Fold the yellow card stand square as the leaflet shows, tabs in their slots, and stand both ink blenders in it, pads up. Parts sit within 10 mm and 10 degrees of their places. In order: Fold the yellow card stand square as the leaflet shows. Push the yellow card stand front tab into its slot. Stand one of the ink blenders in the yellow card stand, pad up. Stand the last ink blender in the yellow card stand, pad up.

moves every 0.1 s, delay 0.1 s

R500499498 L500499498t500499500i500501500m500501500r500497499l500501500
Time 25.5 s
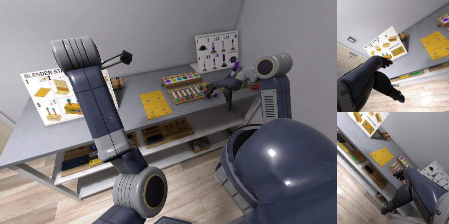C546 R552595361500600500443500582096t515488623i521606624m504606625r487607622l472604602e589603297 L444579342500600499557499418096t515512623i521394624m504394625r487393622l472396602e485581272 E465546

Lt502492501i500503501m500513501r499494498l499508504
Lt503482503i500503501l496511506
Lt504471504m498512502l497512505
Lt503470501m499513499r500499500l497512504
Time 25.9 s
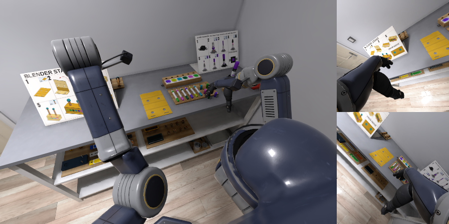C546 R552595361500600500443500582096t515488623i521606624m504606625r487607622l472604602e589603297 L444579342500600499557499418085t517501625i521397625m504405626r487388620l469404607e485581272 E465546

Lt503467497m500513499l498512504
Lt503468493m502513499l499512503
Lt504470490m501513498l499512502
Lt504472486m501512497l501512502
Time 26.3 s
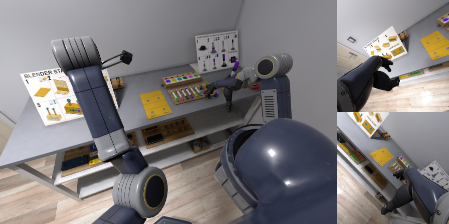C546 R552595361500600500443500582096t515488623i521606624m504606625r487607622l472604602e589603297 L444579342500600499557499418038t521461623i521398625m504420626r487387620l467419611e485581272 E465546

Lt504474484m500512496l502511500
Lt504477483m500512496l504511500
Lt503483487m500512495l504511500
Lm500511495l504510498
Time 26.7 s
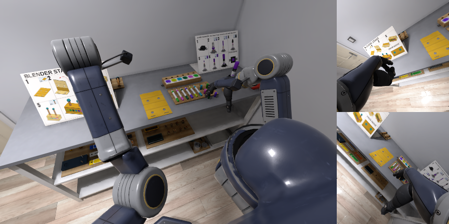C546 R552595361500600500443500582096t515488623i521606624m504606625r487607622l472604602e589603297 L444579342500600499557499418000t526430604i521398625m504435621r487387620l470434612e485581272 E465546

Lm501511494l504510498
Lm501510494l504510498
Lt497500499m500510493l504510497
L499499497t495500500m500509493l504510496
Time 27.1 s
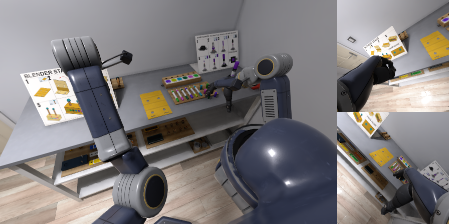C546 R552595361500600500443500582096t515488623i521606624m504606625r487607622l472604602e589603297 L444579342500600499557499418000t527423599i521398625m505449614r487387620l475446611e485581272 E465546

Lt495501501m500509492l504510496
Lt496502502m501508492l504510495
Lt498502502m500508492l503509495
Lt498503503m500507491l502508495
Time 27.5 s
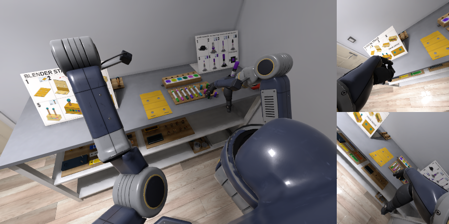C546 R552595361500600500443500582096t515488623i521606624m504606625r487607622l472604602e589603297 L444578342500600499557499418000t522425600i521398625m505460604r487387620l481458605e485581272 E465546

Lt499503503m500507491l501505496
Ri499500500m500491500r500498500 Lt499504504m500506491l502503497
Ri497500500m500470494r500475500l501490505 Lt498503504m500505491l503499499
Ri495500500m501447474r501445484l504460505 Lt501502502m500505491l504498499
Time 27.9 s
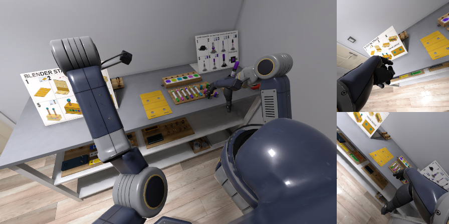C546 R552595361500600500443500582096t515488623i521606624m504601625r487605622l472604602e589603297 L444579342500600499557499418000t521427605i521398625m505468593r487387620l480468599e485581272 E465546

Ri495500500m502448453r502440459l507437484 Lt506495493m500504491l503500498
Rm502468456r503460446l506447458 Lm500503492l501502497
Rr501486460l503474456 Lt504495494m500501494l501502497
Rr501498482l501496471 Lm500499496l500502497
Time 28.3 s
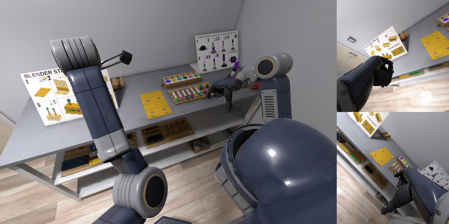C546 R552595361500600500443500582072t515488623i515605624m506544579r490540576l478538579e589603297 L444579342500600499557499418000t526424600i521398625m505472583r487387620l483468597e485581272 E465546

Lm500499496l501502497
Lt500500499m500498496l500501497
Rr500500499l500500498 Lt498500499m500498497l503499498
Lt496499499m500498497
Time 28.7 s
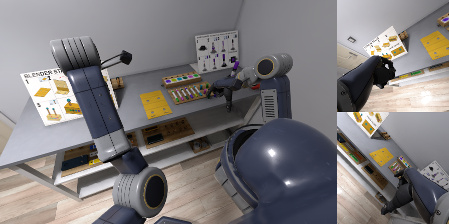C546 R552595361500600500443500582072t515488623i515605624m506543575r490540567l479538561e589603297 L444579342500600499557499418000t527424599i521398625m505471578r487387620l483471592e485581272 E465546

L499499500501501501500t495499500m500498497l504498499
L497498501501503501500t496500500m500498496l504497499e492504503
L496498503501505502500t498501501e487506505
R499499499 L495499504501507503500t498502502m500498497l504497499e485507505
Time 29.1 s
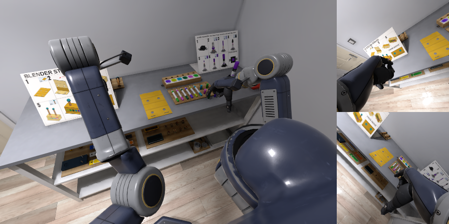C546 R552595361500600500443500582072t515488623i515605624m506543575r490540566l478539560e589603297 L443578343499600500555501416000t522423599i521398625m505468573r487387620l484473589e484581273 E465546

L494500505501509503500t499502502m500498497l504497499e482508505
L494500506501510504500t499503503m500498497e478510505
L495503506500512505500t499504504m500498497l503497499e474512505
L495506506499514505500t499504504m500498497l503497499e471513504
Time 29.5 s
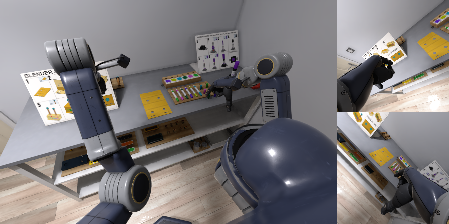C546 R552595361500600500443500582072t515488623i515605624m506543575r490540566l478539560e589603297 L441578346492600502542505409000t520426602i521398625m505466570r487387620l485473586e476585275 E465546

L494510505498516505500t499504504m500498497l503498499e467515502
L494515503497518506500t499503503m500497497l503498498e464516500
L493520501496519506500t500501502m500497498l503499498e462517497
L492525499495520506500t503498499m500497498l502500497e460517494
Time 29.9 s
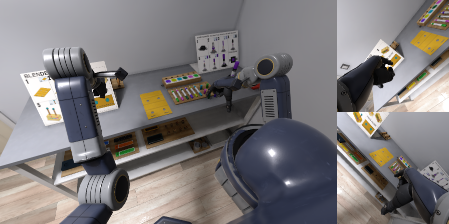C546 R552595361500600500443500582072t515488623i515605624m506543575r490540566l478539560e589603297 L438584348483599500517503401000t519430606i521398625m505463566r487387620l487471584e462592275 E465546

L490530496494521506500t506496497m500498498l501500497e457518490
L486533492494521506500t506496497e454519486
L483535490495520505500t505497497l500500497e454518481
L481534488497518505500t502498497l500500497e456517476
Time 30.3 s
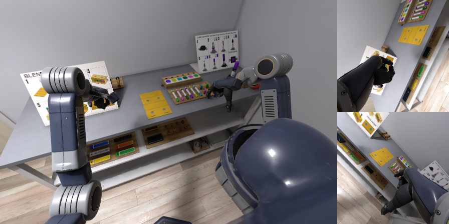C546 R552595361500600500443500582072t515488623i515605624m506543575r490540566l478539560e589603297 L432598347473596498485494401000t525427604i521398625m505460564r487387620l488471581e443600271 E465546

L480532487500515504500t501498497l500500497e458516472
L482531485501514502500l500500497e462516469
L486530483502513500500t500498497l499500497e466514467
L491530481502512499500l499500497e471513465
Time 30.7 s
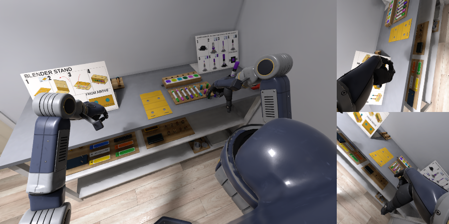C546 R552596361500600500443500582072t515488623i515605624m506543575r490540566l478539560e589603297 L425612341468595504463492408000t526425601i521398625m505460564r487387620l488471577e425608259 E465546

L497531479501512497500l499500497e476512465
L502531477501512495500l499500497e480511464
L507529476502510494500t501500499l499500497e485511464
L512525476502509492500l499500497e489510466
